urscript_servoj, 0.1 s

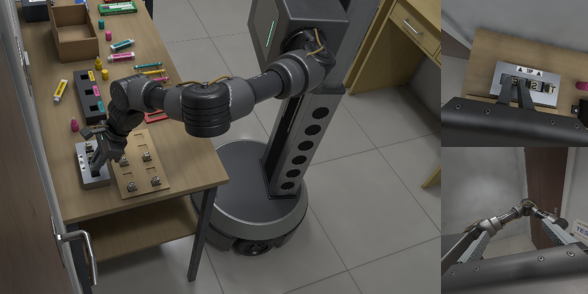R joints 89 20 -37 137 -51 -7 -58, 315 65 495, -4 100 -7, 100 4 6, 110. L joints 102 38 -122 95 -56 -16 -22, 639 338 55, 42 10 -90, 23 -97 -1, 14. Torso joints 654. Base. Camera 535 1114 1070, -20 -62 -76, -98 14 14
servoj([1.5470, 0.3537, -0.6534, 2.3984, -0.8961, -0.1163, -1.0186]) # right
rq_move(0) # right
servoj([1.7865, 0.6589, -2.1264, 1.6545, -0.9796, -0.2860, -0.3796]) # left
rq_move(222) # left
set_torso([0.654])
set_base([0.000, 0.000, 0.0000])

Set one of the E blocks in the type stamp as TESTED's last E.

servoj([1.7800, 0.6587, -2.1269, 1.6523, -0.9744, -0.2906, -0.3813]) # left
rq_move(229) # left
set_base([0.000, 0.000, 0.0001])
